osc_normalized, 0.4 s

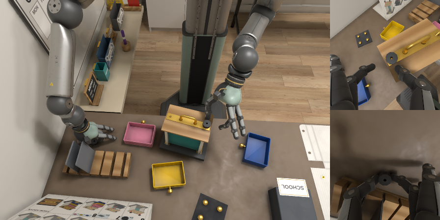R 493 -485 799, 0 0 -100, -46 89 0, 22, tips 0 -21 144, 23 89 140, 0 19 146, -23 86 141. L 460 15 983, 51 -28 -81, -69 -70 -20, 44, tips 0 32 145, 23 -101 131, 0 -30 147, -23 -102 129. Base. Camera 821 -118 1661, -50 -7 -86, -7 100 -3

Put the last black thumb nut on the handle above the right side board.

[-0.017, 0.022, 0.199, 0.000, 0.002, 0.071, 0.88, 0.000, 0.000, 0.000, 0.000, 0.023, -0.014, 0.000, 0.000, 0.000, 0.000, -0.027, 0.011, 0.000, 0.000, 0.000, 0.000, 0.000, 0.000, 0.30, 0.000, 0.000, 0.000, 0.000, 0.000, 0.000, 0.000, 0.000, 0.000, 0.000, 0.000, 0.000, 0.000, 0.000, 0.000]
